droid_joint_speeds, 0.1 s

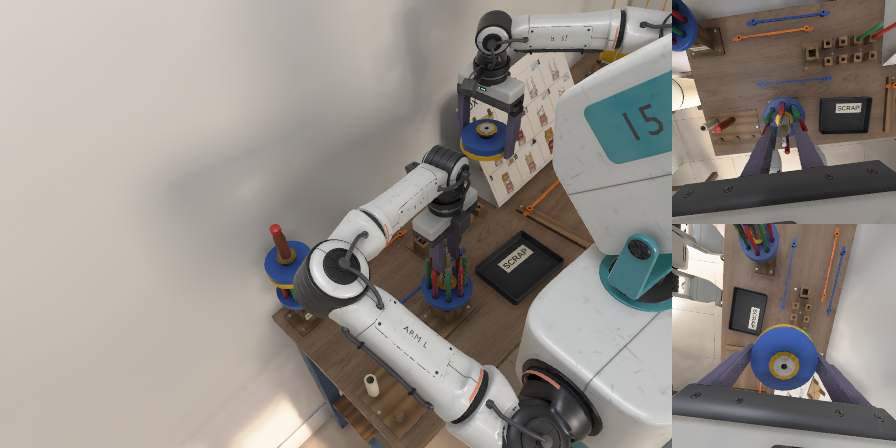R joints 130 30 -123 77 -55 89 -58, 520 -215 1036, 0 1 -100, 100 8 0, 109. L joints 122 18 -107 103 -62 78 84, 391 36 961, 0 0 -100, 11 -99 0, 35. Torso joints 296. Base. Camera -44 459 1806, 60 -28 -75, -59 -79 -17

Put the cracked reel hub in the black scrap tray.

[0.00, 0.00, 0.00, 0.00, 0.00, 0.00, 0.00, 0.23, -0.09, 0.00, -0.08, 0.08, -0.12, -0.13, 0.06, 0.73, 0.000, 0.000, 0.000, 0.00]
